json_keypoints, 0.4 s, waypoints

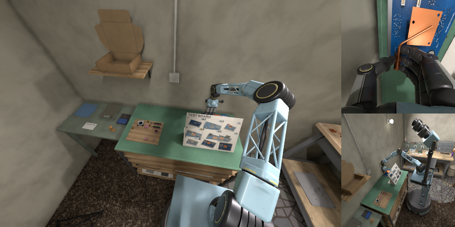R 878 53 900, 1 1 -100, -99 -15 -1, 13, tips 0 -19 175, 30 12 178, 0 17 177, -30 15 178. Base. Head 15 48. Camera 17 223 1741, 65 17 -74, 26 -97 0
{"arm": {"points": [877.0, 52.8, 1020.3, 894.4, 55.9, 900.5, 862.2, 50.9, 900.1], "thumb": [0.0, -19.2, 175.2], "index": [30.3, 11.9, 177.7], "middle": [0.0, 16.6, 177.4], "ring": [-30.3, 15.2, 177.9]}, "base": [0.0, 0.0, 0.000], "head": [0.260, 0.836]}

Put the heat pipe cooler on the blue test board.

{"arm": {"points": [877.8, 53.5, 1013.3, 889.2, 54.6, 893.4, 869.4, 51.6, 893.2], "thumb": [0.0, -3.1, 169.0], "index": [30.3, 3.4, 174.3], "middle": [0.0, 8.1, 174.9], "ring": [-30.3, 4.4, 173.9]}}
